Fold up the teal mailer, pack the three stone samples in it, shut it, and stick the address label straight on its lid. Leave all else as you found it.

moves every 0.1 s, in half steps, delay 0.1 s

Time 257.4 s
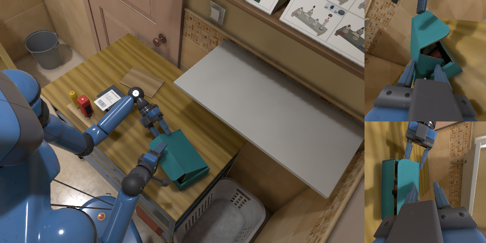C559 R497766375542541581519409536042e446781263 L499788400560540431438578491051e412778382

R503502501500500500500
hold
R500506500
R497534499
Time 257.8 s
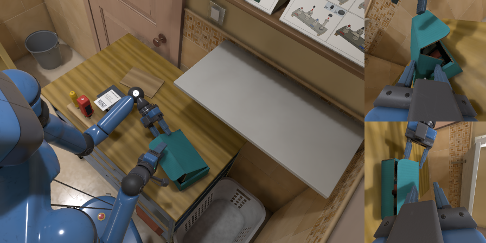C559 R498766375542540581518409536042e446781263 L499788400560540431438578491051e412778382

R499558498500502500500
R506550504
R515532509
R518522512
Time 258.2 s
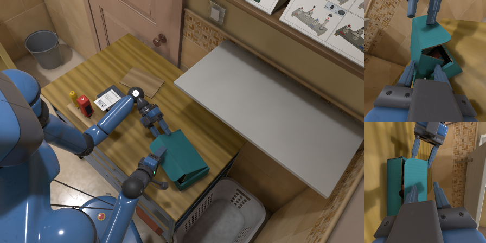C559 R498775375543540581519408536042e445780259 L499788400560540431438578491051e412778382

R521520513
R518518512
R515520509
R506526504
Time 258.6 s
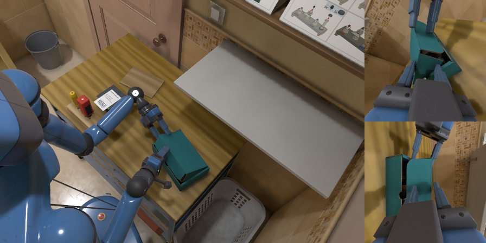C559 R501779377543540581519409536042e445781261 L499788400560540431438578492051e412778382

R497532499
R493534494
R494538492496500502500 L502500499
R503536481486500508500 L495484504500500500500
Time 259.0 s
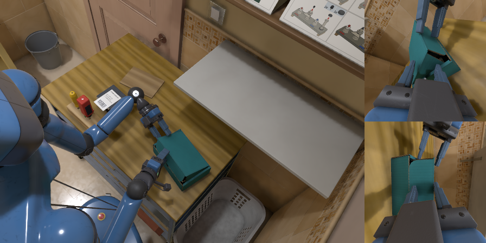C559 R500785377543540581518408535043e444780258 L499789400560541431438578492052e412778382

R510544472470500515500 L491468508500502500500
R506550478461500521500 L493470509
R498560486460500524500 L498484510
R498540496470500517500 L501494508
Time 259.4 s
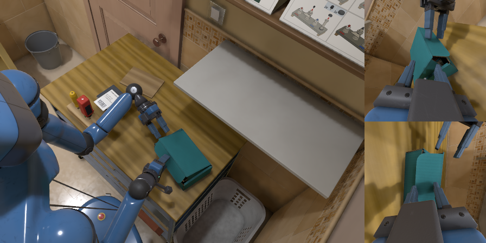C559 R501792372538558572527418551042e445781260 L497783401559541431437578492052e412778383

R496536495479500511500 L502496504
R496532495488500507500
R497524497
R499520498
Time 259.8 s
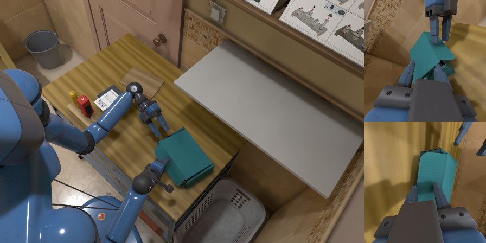C559 R500799371534569564532428561042e447781265 L497783402559541430437578492052e412778383

R500516500
hold
R503504501
hold
hold
